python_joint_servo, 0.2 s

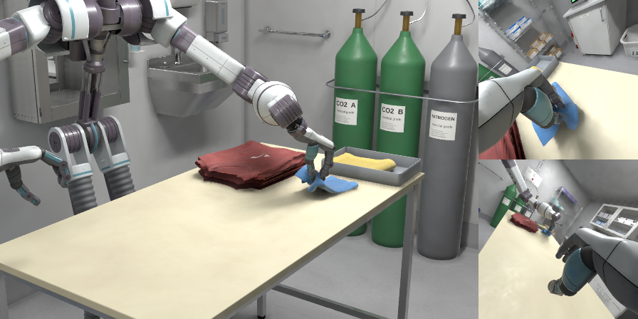R joints 45 77 -42 67 153 -79 -103, 577 -609 183, 17 46 -87, 30 81 50, 60, tips 21 18 153, 30 98 155, 6 98 155. L joints 68 26 -58 76 17 -103 101, 824 237 68, 0 2 -100, -38 -92 -2, 7, tips 13 -40 153, 30 -65 154, 5 -70 156. Torso joints 529. Base. Camera 2035 -1505 764, -64 71 -29, 74 67 0
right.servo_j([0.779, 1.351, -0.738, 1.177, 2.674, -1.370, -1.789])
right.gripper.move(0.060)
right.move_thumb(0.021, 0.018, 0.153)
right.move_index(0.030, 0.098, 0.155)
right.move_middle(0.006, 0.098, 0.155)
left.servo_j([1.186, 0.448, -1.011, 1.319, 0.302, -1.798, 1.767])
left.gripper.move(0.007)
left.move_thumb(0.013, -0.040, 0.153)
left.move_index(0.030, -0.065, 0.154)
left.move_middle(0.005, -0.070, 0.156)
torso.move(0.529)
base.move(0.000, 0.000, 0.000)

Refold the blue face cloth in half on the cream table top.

right.servo_j([0.778, 1.351, -0.738, 1.178, 2.675, -1.370, -1.790])
right.move_middle(0.006, 0.098, 0.154)
left.servo_j([1.182, 0.445, -1.010, 1.315, 0.299, -1.794, 1.770])
left.gripper.move(0.000)
left.move_thumb(0.023, -0.060, 0.148)
left.move_index(0.029, -0.056, 0.150)
left.move_middle(0.006, -0.060, 0.151)
